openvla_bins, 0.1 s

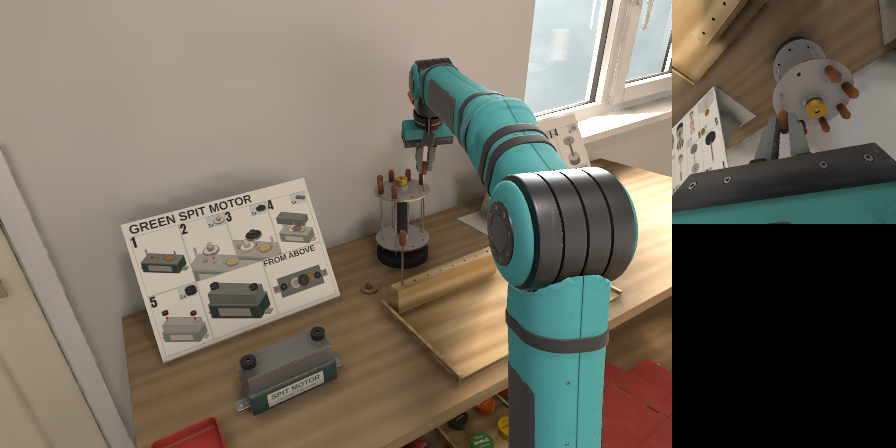R 216 -143 1075, 7 70 71, -100 9 0, 14. Base. Camera 651, -8 -89 -46

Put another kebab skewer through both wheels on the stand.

129 134 131 128 128 128 0 128 128 128
